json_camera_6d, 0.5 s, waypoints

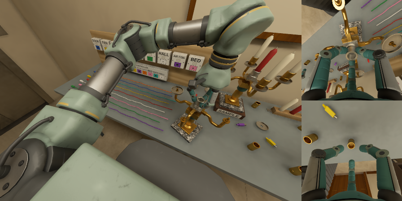R 580 226 341, 1 68 74, 47 65 -60, 45, tips 0 -31 146, 26 15 147, -27 15 147. L 190 1 387, 0 68 74, -87 -36 33, 23, tips 0 19 146, 16 -10 145, -17 -9 146. Base. Camera 498, 0 -68 -73
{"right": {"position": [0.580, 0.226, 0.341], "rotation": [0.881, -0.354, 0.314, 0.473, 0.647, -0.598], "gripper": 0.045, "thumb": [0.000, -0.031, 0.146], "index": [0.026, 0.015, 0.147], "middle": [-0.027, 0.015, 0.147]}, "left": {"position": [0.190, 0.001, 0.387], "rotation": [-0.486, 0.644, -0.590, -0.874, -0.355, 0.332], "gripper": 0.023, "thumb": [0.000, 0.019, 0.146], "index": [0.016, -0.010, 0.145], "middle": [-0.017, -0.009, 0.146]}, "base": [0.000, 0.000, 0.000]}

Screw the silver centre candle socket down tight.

{"right": {"position": [0.581, 0.226, 0.341], "rotation": [0.881, -0.354, 0.314, 0.473, 0.647, -0.598], "gripper": 0.045, "thumb": [0.000, -0.031, 0.146], "index": [0.027, 0.015, 0.147], "middle": [-0.027, 0.016, 0.147]}, "left": {"position": [0.191, 0.003, 0.390], "rotation": [-0.982, -0.137, 0.127, 0.187, -0.722, 0.666], "gripper": 0.028, "thumb": [0.000, -0.014, 0.124], "index": [-0.021, 0.013, 0.111], "middle": [0.024, 0.014, 0.109]}, "base": [0.000, 0.000, 0.000]}
